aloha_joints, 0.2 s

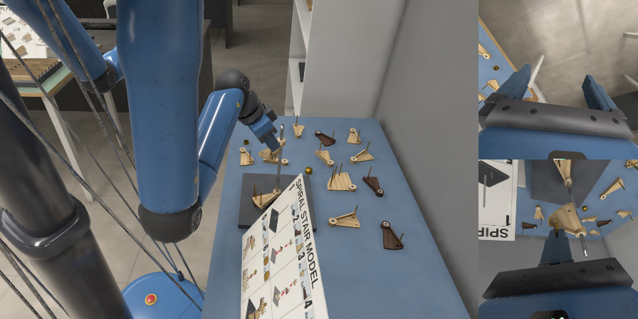R joints -18 -21 131 -22 -89 45, 383 -207 1024, 43 -26 -86, 52 86 0, 3. L joints 18 18 90 0 -108 -18, 515 359 998, 0 0 -100, 0 100 0, 94. Torso joints 831. Base. Camera -225 -547 1544, 62 46 -64, 59 -81 -2
[0.319, 0.307, 1.572, 0.000, -1.879, -0.319, 1.00, -0.312, -0.360, 2.279, -0.392, -1.558, 0.787, 0.03, 0.831, 0.000, 0.000, 0.000]

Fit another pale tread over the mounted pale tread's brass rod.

[0.319, 0.307, 1.570, 0.000, -1.878, -0.319, 1.00, -0.309, -0.385, 2.118, -0.396, -1.382, 0.856, 0.00, 0.831, 0.000, 0.000, 0.000]
